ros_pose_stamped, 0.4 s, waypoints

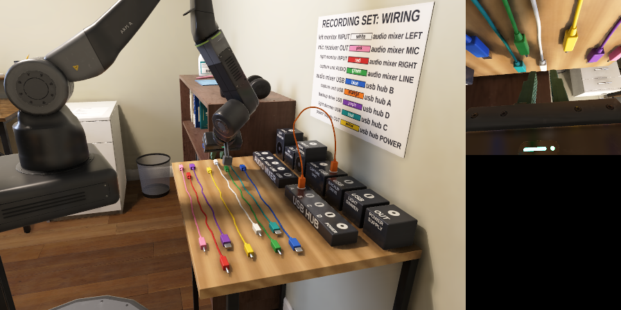R 518 18 799, 22 67 -71, -95 31 1, 20. Base. Camera 19 -835 1153, 52 79 -34, 84 -55 0
pose: {position: {x: 0.5181, y: 0.0177, z: 0.7991}, orientation: {x: -0.542, y: 0.749, z: 0.226, w: 0.307}}
gripper: {position: 0.0199}
base: {forward: 0.0000, left: 0.0000, turn_left: 0.000}

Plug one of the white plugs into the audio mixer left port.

pose: {position: {x: 0.5240, y: 0.0357, z: 0.7806}, orientation: {x: -0.542, y: 0.749, z: 0.225, w: 0.308}}
